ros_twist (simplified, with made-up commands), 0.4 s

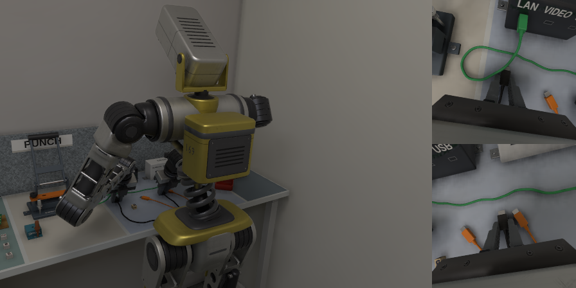R 402 -68 15, 47 5 -88, 9 -100 0, 18. L 415 123 15, 47 -1 -88, -2 -100 0, 18. Base. Camera -860 549 707, 78 -54 -32, -54 -84 8

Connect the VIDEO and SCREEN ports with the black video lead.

right_twist: {linear: {x: 0.006, y: -0.006, z: 0.073}, angular: {x: 0.00, y: 0.00, z: 0.00}}
right_gripper: {position: 0.000}
left_twist: {linear: {x: -0.047, y: -0.018, z: 0.054}, angular: {x: 0.00, y: 0.00, z: 0.01}}
left_gripper: {position: 0.000}
cmd_vel: {linear: {x: 0.000, y: 0.000}, angular: {z: 0.000}}
